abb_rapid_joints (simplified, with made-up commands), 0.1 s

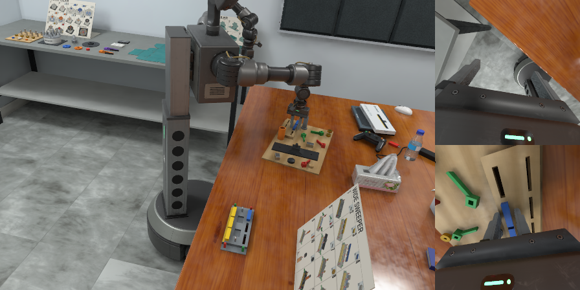R joints 88 3 -113 78 -67 3 114, 539 -56 38, 0 0 -100, -79 61 0, 30. L joints -33 127 10 120 -50 13 139, 401 477 192, 0 0 -100, 0 -100 0, 110. Torso joints 702. Base. Camera -354 -1650 975, 23 82 -53, 97 -23 7
T_ROB_R: MoveAbsJ [88.0,3.3,-112.9,78.2,-67.1,2.6,113.7], v10, fine, tool0;
T_ROB_R: g_MoveTo 29.8;
T_ROB_L: MoveAbsJ [-33.4,127.2,9.6,120.1,-50.0,12.7,139.1], v10, fine, tool0;
T_ROB_L: g_MoveTo 110.0;
Set_torso [702.3];
Set_base [0.0,0.0,0.0];

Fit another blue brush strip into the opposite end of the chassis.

T_ROB_R: MoveAbsJ [88.0,3.3,-112.9,78.1,-67.1,2.7,113.6], v10, fine, tool0;
T_ROB_R: g_MoveTo 0.0;
Set_base [0.0,-0.1,0.0];
